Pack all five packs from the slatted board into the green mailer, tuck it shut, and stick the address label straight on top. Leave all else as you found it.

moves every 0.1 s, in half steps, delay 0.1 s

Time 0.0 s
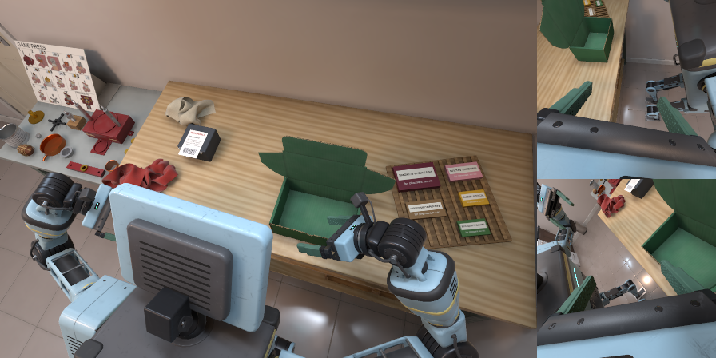C561 R499689311427560532562541567110e566713250 L386692326575564483464518409110e300717318

hold
B501498500
B505493500
B511486501
B516480501
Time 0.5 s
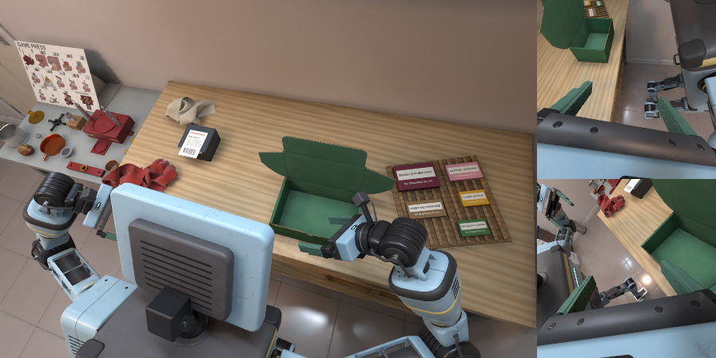C561 R501689311427560532562541567110e567713250 L387692326575564483464518409110e302717318

B520475501
B523470502
B525468502
B525467502
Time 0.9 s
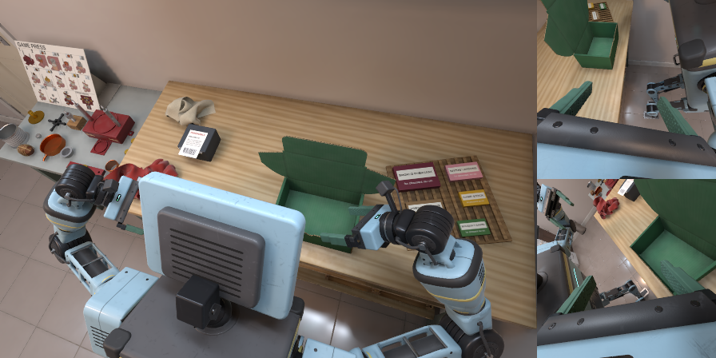C561 R515689317427560531562541567110e580713255 L401692332575564484464518408110e314717322

B525467501
B523470501
B521473501
B517478502
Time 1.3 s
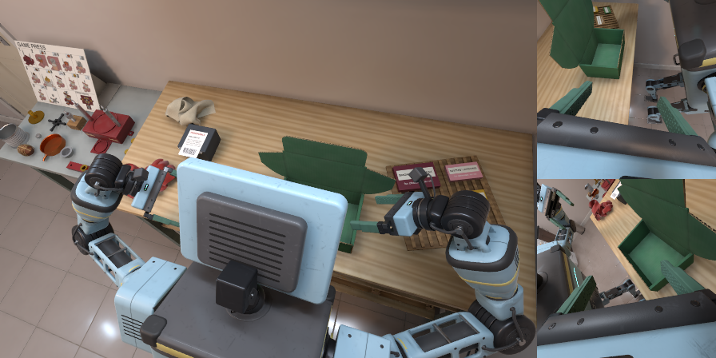C561 R532689323426560531562541567110e597713262 L418692337575564484465518408110e331717328

B513483501
B508490500
hold
hold
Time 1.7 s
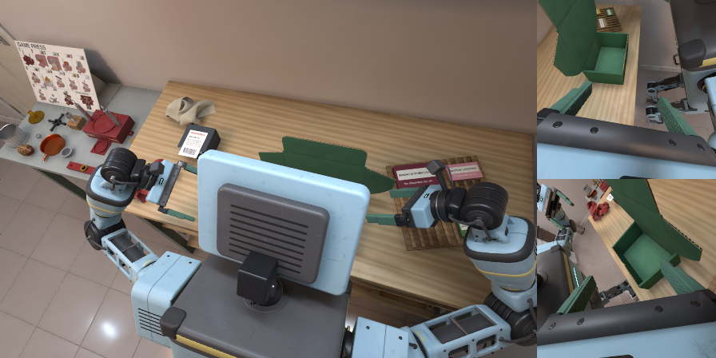C561 R540689326426560531561541567110e606713266 L426692340575564484465518408110e340717331

hold
hold
hold
hold
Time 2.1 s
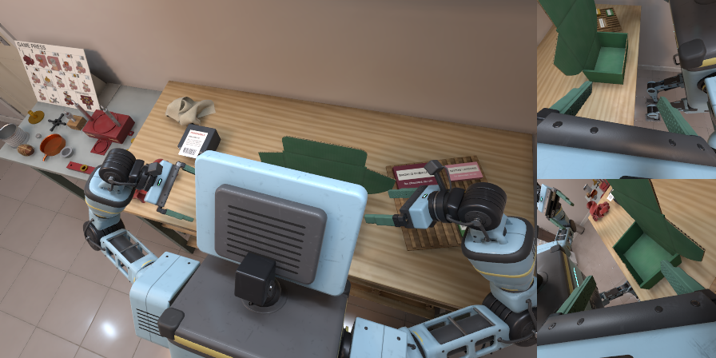C561 R539689326426560531562541567110e606713266 L425692340575564484465518408110e340717331

hold
R518512506498512498500 L508502520500498502496
R542526511494524494500 L521504544498494504488
R566540516492536492500 L534506569496490508500
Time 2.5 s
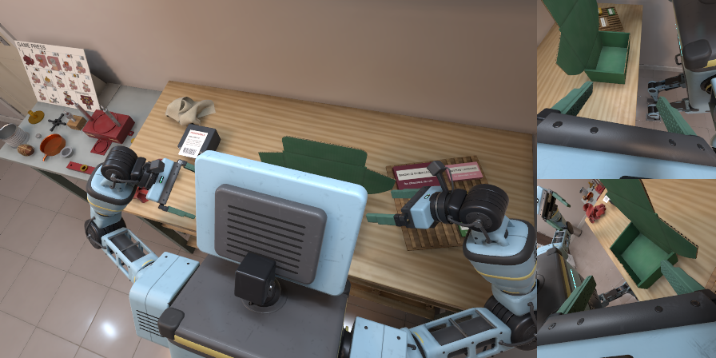C561 R542691327429562534566541563110e607713264 L426692343575565485466518408100e341717332

R580550520490546490500 L540508587496486510492
R589554522488552490500 L544508595496486510500
R591554522488552488500 L544508597496486510492
R590554520488552488500 L544508597496486510500
